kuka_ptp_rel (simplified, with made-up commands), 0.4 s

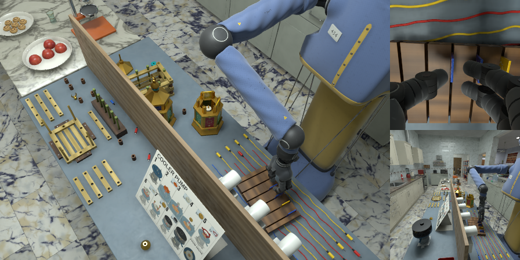R joints 91 -1 -113 103 -64 -5 108, 563 212 893, -1 5 -100, 9 99 5, 18, tips 0 -21 177, 15 20 178, -15 20 178. Torso joints 819. Base. Camera 1184 538 2202, -30 -47 -83, -85 53 0

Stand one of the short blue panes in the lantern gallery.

PTP_REL {A1 -0.49, A2 -0.17, A3 -0.26, A4 -0.39, A5 0.17, A6 -0.37, A7 -0.22}
GRIP(18.5)
